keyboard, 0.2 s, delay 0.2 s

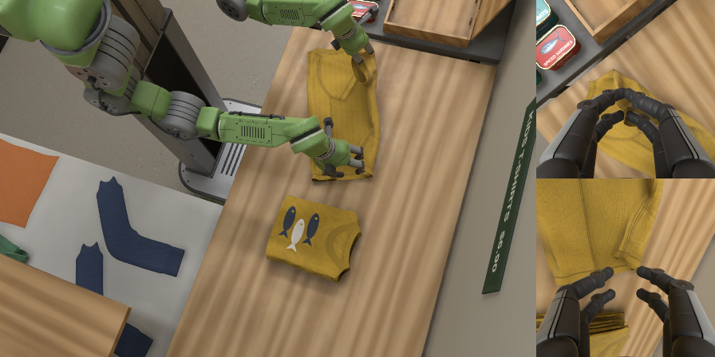R 16 1171 393, 37 93 0, 93 -37 1, 31, tips 19 -24 147, 18 23 147, -18 24 147, -18 -24 146. L 66 1133 713, 27 95 16, 50 0 -86, 0, tips 18 3 147, 18 -5 148, -18 -8 146, -18 8 145. Base. Camera 2052, -16 94 30, 99 17 0

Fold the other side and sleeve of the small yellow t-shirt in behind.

R> x1 L> a12 f9
